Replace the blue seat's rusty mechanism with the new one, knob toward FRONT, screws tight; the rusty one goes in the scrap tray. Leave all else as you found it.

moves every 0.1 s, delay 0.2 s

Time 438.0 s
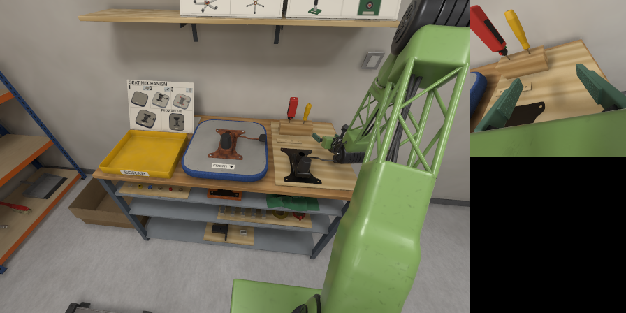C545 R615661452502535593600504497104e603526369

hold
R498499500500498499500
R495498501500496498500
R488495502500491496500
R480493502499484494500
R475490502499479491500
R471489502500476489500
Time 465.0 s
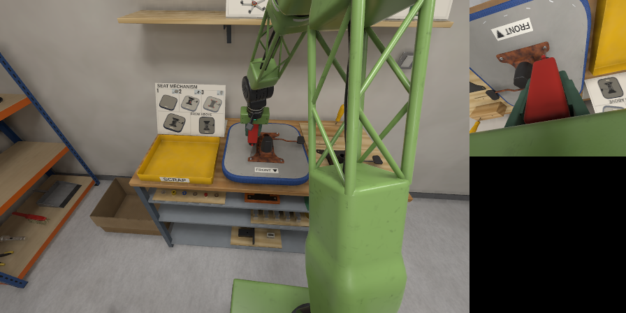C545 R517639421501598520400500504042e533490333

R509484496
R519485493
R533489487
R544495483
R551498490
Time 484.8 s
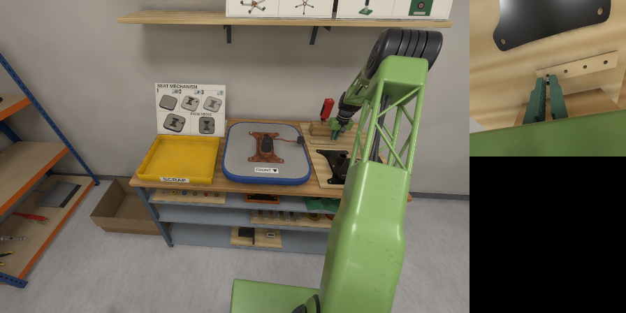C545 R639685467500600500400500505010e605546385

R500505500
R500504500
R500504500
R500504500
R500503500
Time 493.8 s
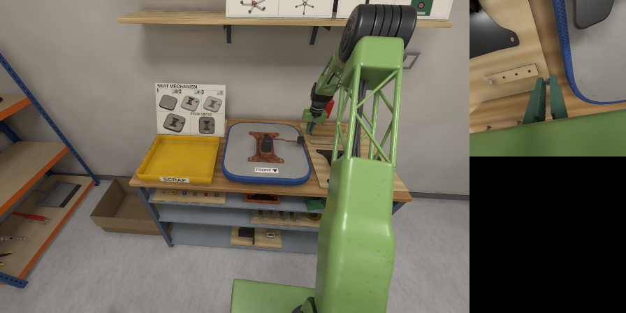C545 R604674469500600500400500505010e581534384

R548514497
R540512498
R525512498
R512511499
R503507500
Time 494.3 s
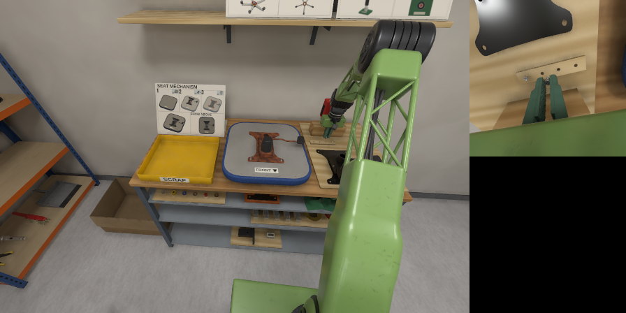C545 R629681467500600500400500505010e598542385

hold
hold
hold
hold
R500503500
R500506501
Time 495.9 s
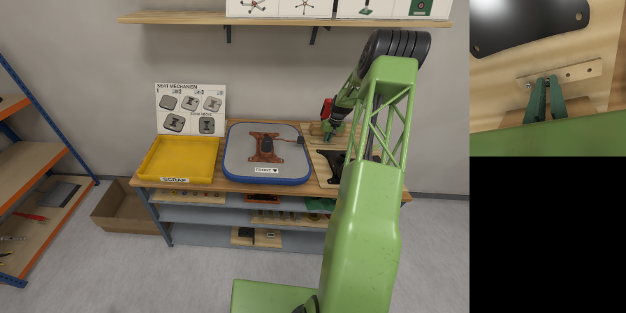C545 R631688467500600500400500505010e601547387

hold
R500500500500500500510
hold
hold
hold
R500497500
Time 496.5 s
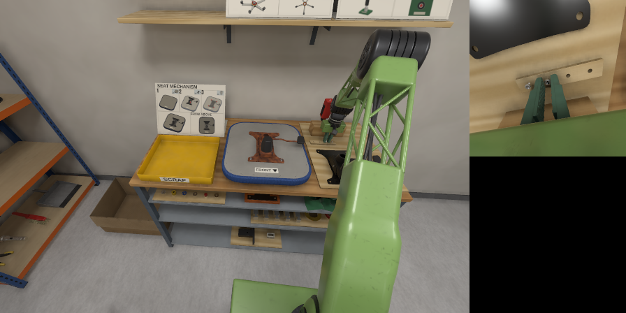C545 R631689467500600500400500505018e601547388

R500490500
R495484498
R487480495
R476478490
R465476485
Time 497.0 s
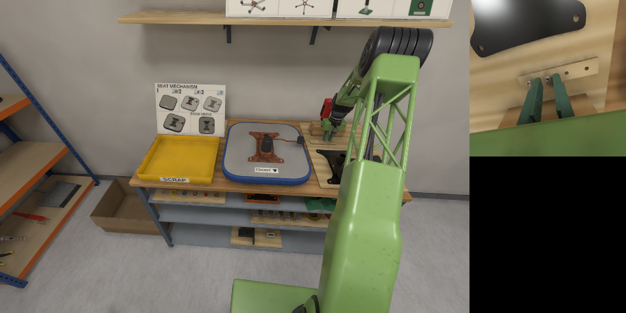C545 R630686467500600500400500505020e600544386

R459474483
R457474483
R457475482
R456475481
R456477481
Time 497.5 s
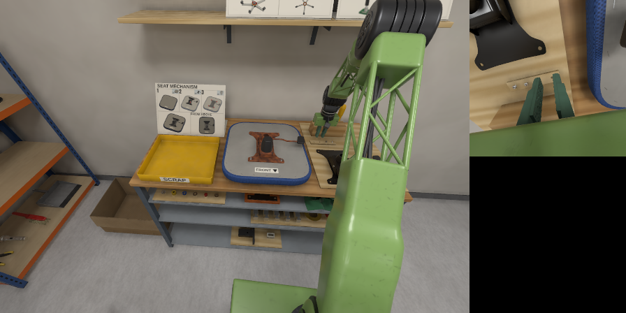C545 R611672459500600501400500505020e587529378

R454481481
R453484481
R453484480
R453484480
R453484480
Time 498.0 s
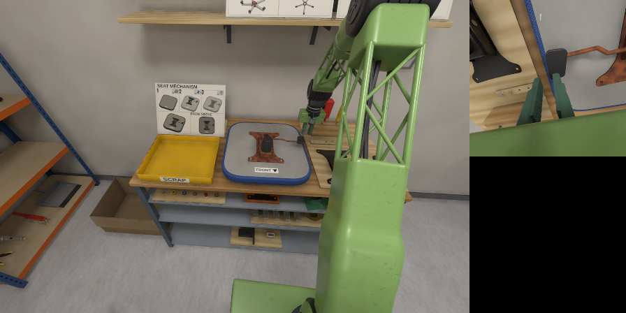C545 R587660449500600501400500505020e571515368

R453484481
R453484481
R453486480
R452489480
R451492480
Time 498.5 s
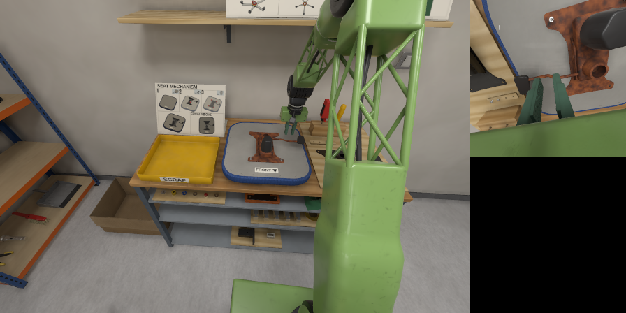C545 R561652438500600501400500505020e556505357

R451496479
R451501479
R452505480
R458515483
R468531487
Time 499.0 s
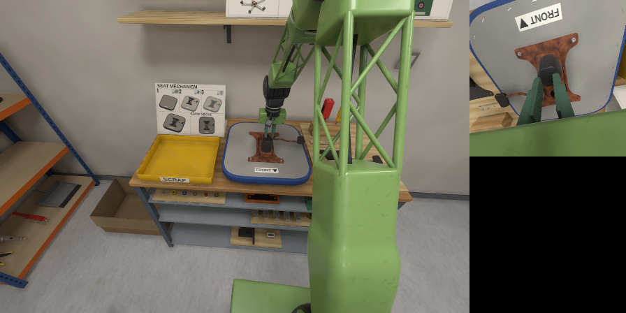C545 R534648426500600501400500505020e541499349

R478542491
R485542494
R491533496
R496523498
R499511499
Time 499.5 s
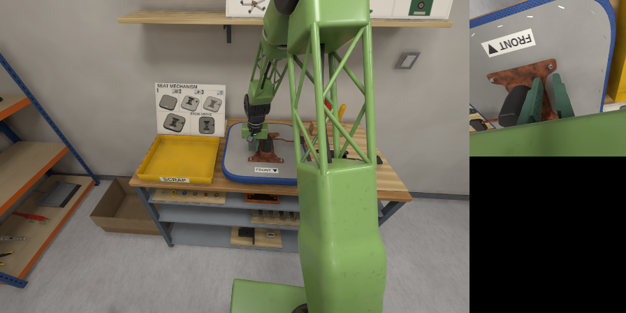C545 R518665420500600500400500505020e530505356

R500504500
R500501500
hold
hold
hold
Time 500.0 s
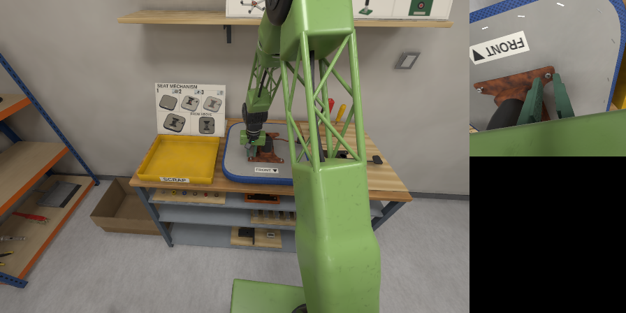C545 R517671419500600500400500505020e529509360

R500506500
R500511500
R500514500
R500512500
R500508500
R500503500
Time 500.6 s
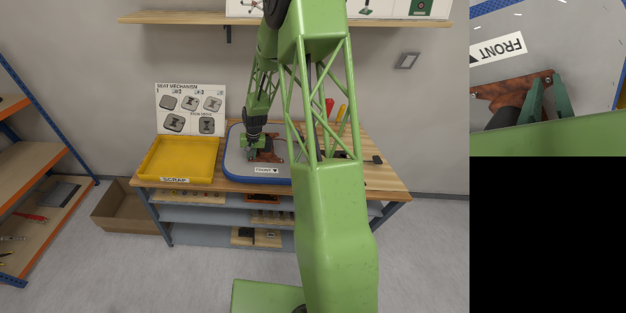C545 R517676419500600500400500505020e528511363

R500500500500499500480
hold
hold
hold
hold
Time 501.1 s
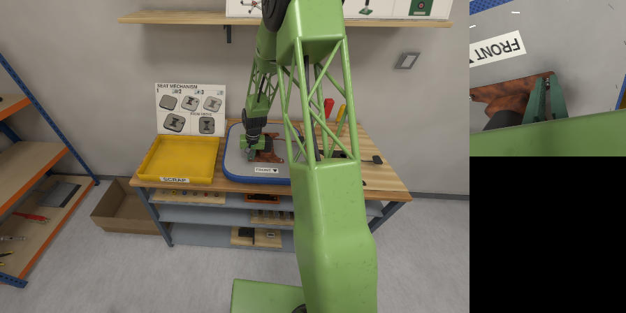C545 R517677419500600500400500504010e528512364

hold
R500497500
R500494500
R500490500
R500485500
R502477501
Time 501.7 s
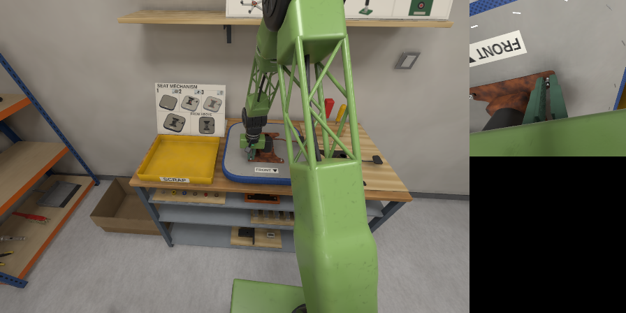C545 R517676419500600500400500504010e528511364

R504470502
R508462504
R513455506
R520455508
R526463512
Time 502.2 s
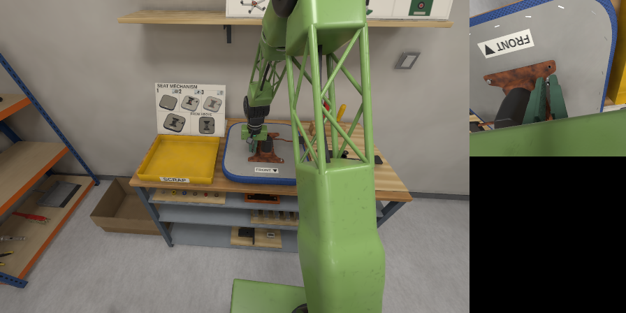C545 R519662420500600500400500504010e531504354

R535478517
R543492520
R547501522
R548504522
R547509521500500500500
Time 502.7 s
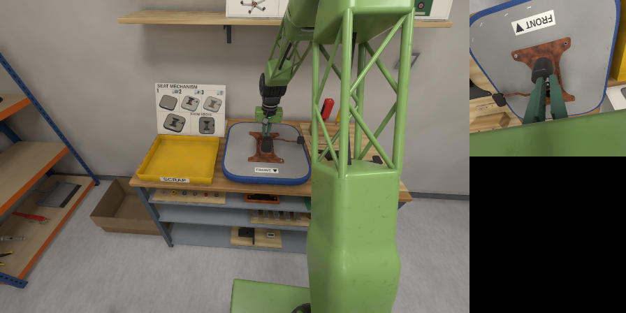C545 R535646428500600500400500504010e542498348

R546513521
R545516521
R545516520
R546516520
R546516520
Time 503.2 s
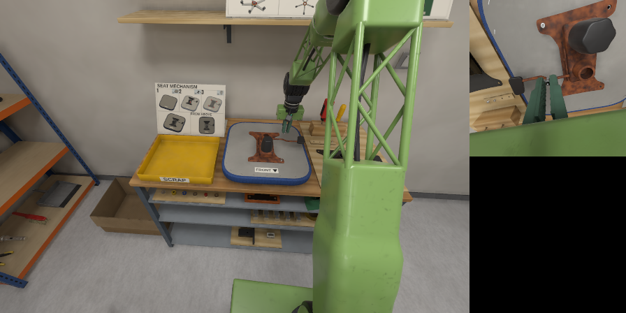C545 R561651439499600499400499504010e556506358

R545516521
R545516521
R545516521
R544518520
R543522520
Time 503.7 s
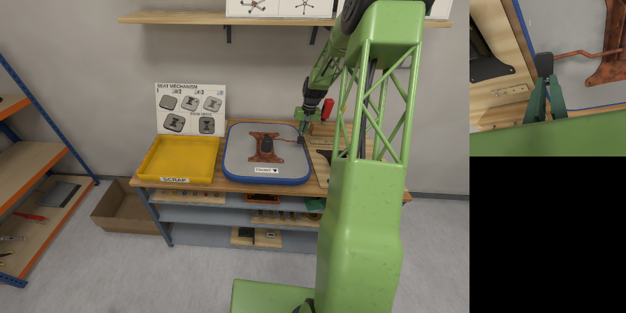C545 R586660451499600499400499504010e571516369

R542525519
R541527518
R539527518
R535525516
R529522513
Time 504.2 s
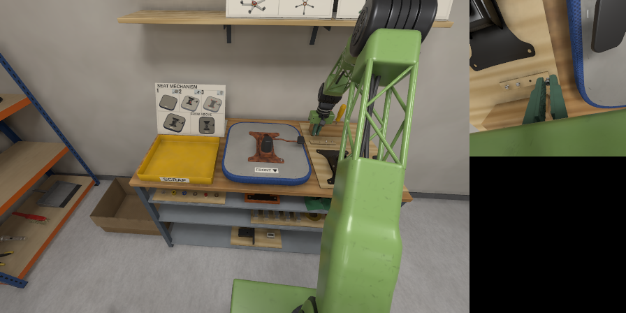C545 R609672462499600499400499504010e586531380

R518517508
R508513504
R502507501
hold
hold
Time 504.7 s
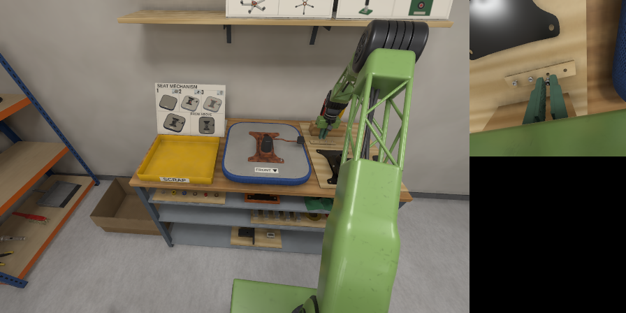C545 R622683467500600500400500504010e595542386

hold
hold
R499503500
R499506500
R500508500
R500506500
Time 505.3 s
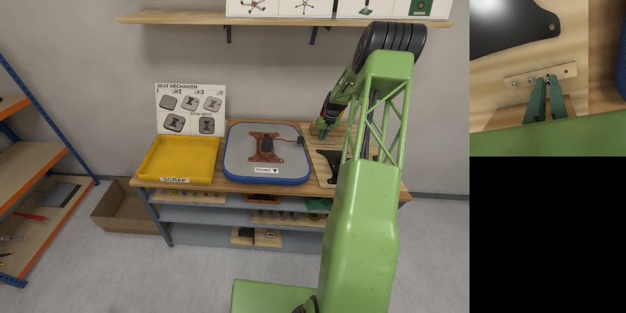C545 R622684467500600500400500504010e595543387

R500505500
R500504500
R500504500
R500504500
R500503500
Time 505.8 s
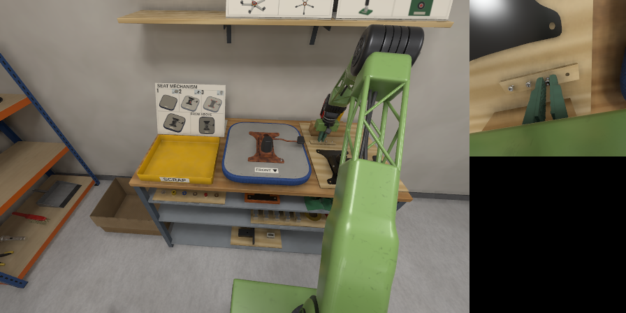C545 R622687467500600500400500504010e595544388

R500503500
hold
hold
hold
R500500500500501500510
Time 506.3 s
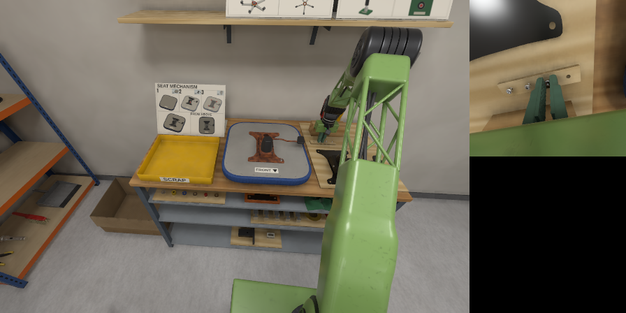C545 R622689467500600500400500504010e595546388

hold
hold
hold
R500499500
R500493500
R499486499
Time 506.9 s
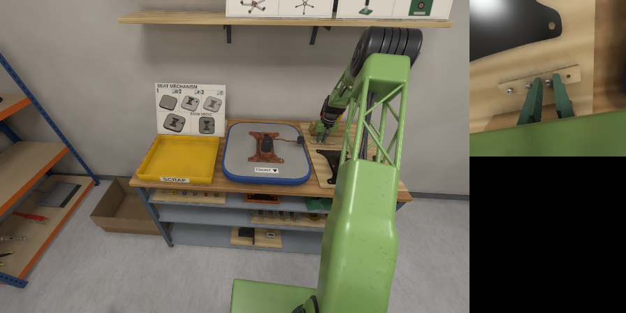C545 R622689467500600500400500505020e595545388

R492480495
R484478489
R474473481
R468470475
R464469472
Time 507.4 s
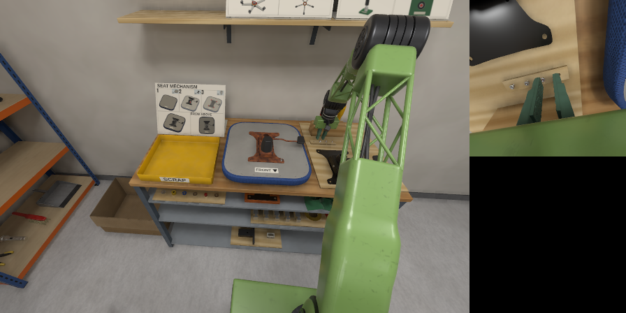C545 R617679464500600500400500505020e592539384

R462472472
R459479470
R457487468
R456495467
R456499467
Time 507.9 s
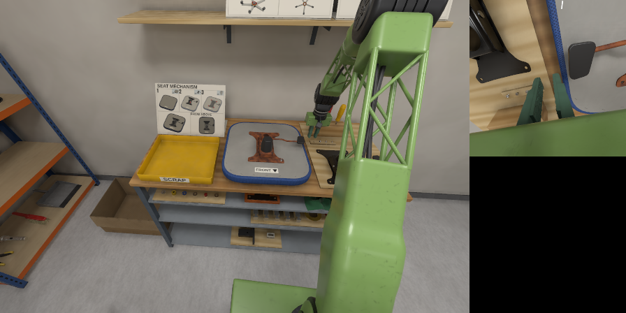C545 R596666448500600500400500505020e579520372

R455501467
R455501467
R456504467
R457507468
R460507470
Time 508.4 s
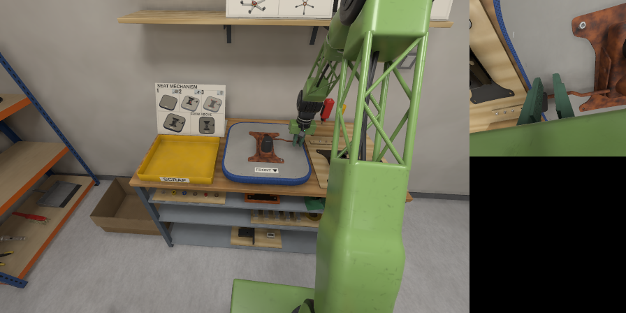C545 R572665430500600500400500505020e565510363

R465507474
R478509483
R490510493
R497507498
hold
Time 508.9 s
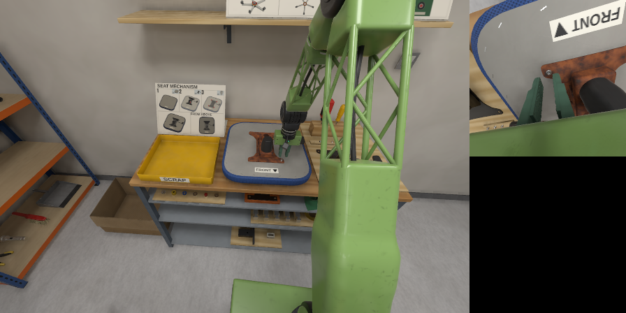C545 R555670417500600500400500505020e553506359

hold
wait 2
R500503500
R500506500
R500510500
R500512500
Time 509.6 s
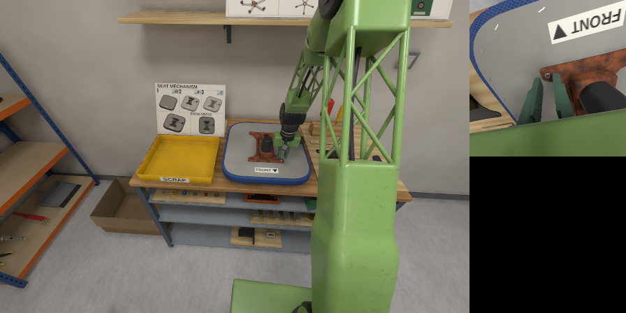C545 R555671417500600500400500505020e553507361

R500511500
R500507500
R500503500
hold
R500500499500500500480
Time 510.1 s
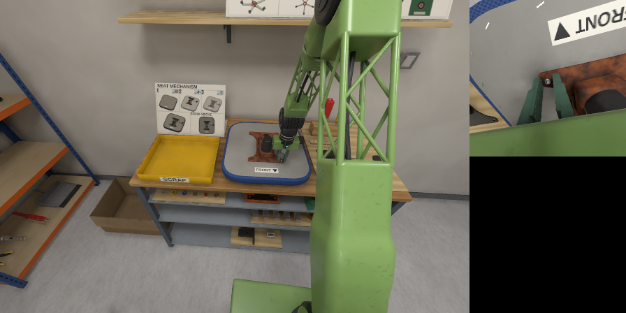C545 R555677417500600500400500505020e553510364

hold
hold
hold
hold
hold
